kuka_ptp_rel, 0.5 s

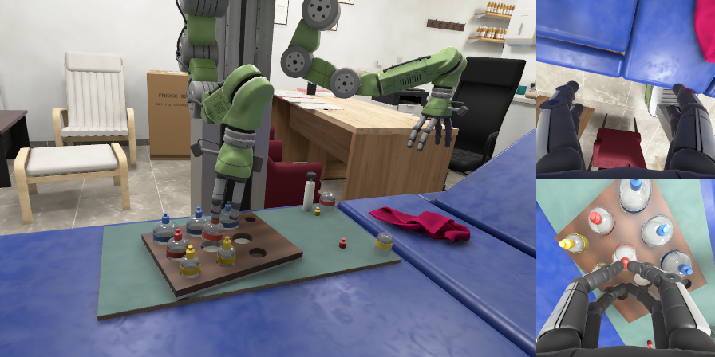R joints 10 -23 61 70 118 140 -33, 436 -292 812, -4 -13 -99, -84 55 -4, 3, tips 19 -9 146, 18 10 146, -18 6 146, -18 -5 146. L joints 43 -21 81 52 60 -148 107, 376 469 886, 0 0 -100, 0 -100 0, 126, tips 18 74 147, 18 -74 147, -18 -74 147, -18 74 147. Torso joints 677. Base. Camera 1025 -590 1134, -78 53 -34, 53 84 7

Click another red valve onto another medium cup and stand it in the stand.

R: PTP_REL {A1 0.73, A2 0.61, A3 -2.21, A4 0.85, A5 2.92, A6 -1.77, A7 1.21}
R: GRIP(0.0)
R: SET_index({index_x 0.0, index_y -1.1, index_z -1.2})
